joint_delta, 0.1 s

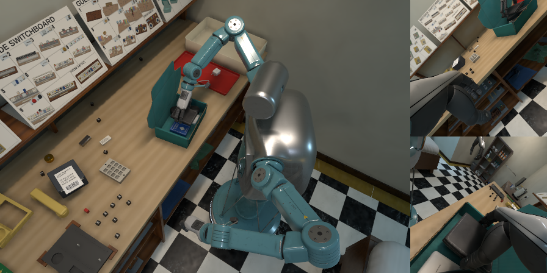R joints -34 127 35 122 123 -29 -31, 447 -186 910, 0 -2 -100, 35 94 -2, 83, tips 15 -2 125, 21 96 126, 4 96 126. L joints 51 129 -56 136 126 -29 -33, 335 397 938, 0 0 -100, -87 50 0, 40, tips 15 -19 124, 21 -74 125, 4 -74 125. Torso joints 214. Base. Camera 354 730 2017, -2 -58 -81, -99 -8 8

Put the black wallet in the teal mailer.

R441557538477509535497485t501531500i500481502m500489500 L501501499501501500499501t500500500i500500500m500500500
